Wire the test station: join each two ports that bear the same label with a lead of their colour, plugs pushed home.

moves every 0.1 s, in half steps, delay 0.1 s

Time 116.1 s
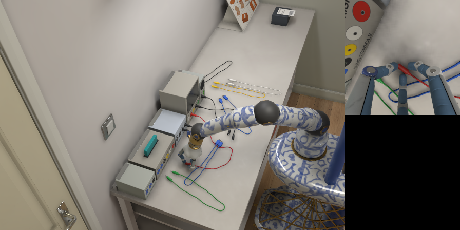C545 R485859528477597508592524468023t500481646i517510647m483511647e563753500

R526462491502500509500t500497502i504502502m496502502
R528464489504500507500
R525472492503500503500i510507505
R515486495m495503502
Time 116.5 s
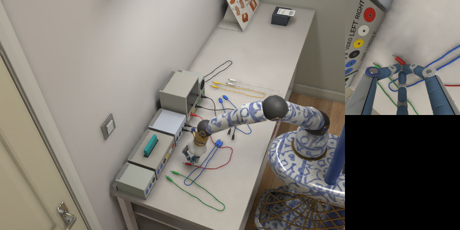C545 R490851527472596509590529469011t500485646i511506644m489506644e571745498

R506494500500500500500
hold
R500500500
R497504500
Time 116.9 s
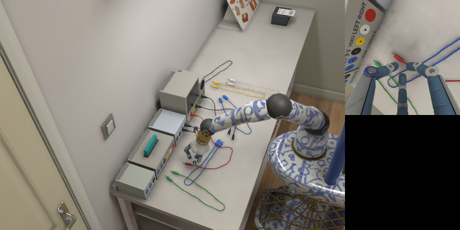C545 R492849526472595510590530469021t500482647i516509646m484509646e573743498

R484520503499504498500
R471538506499506496500
R471544506499506496500
R481538503499504498500
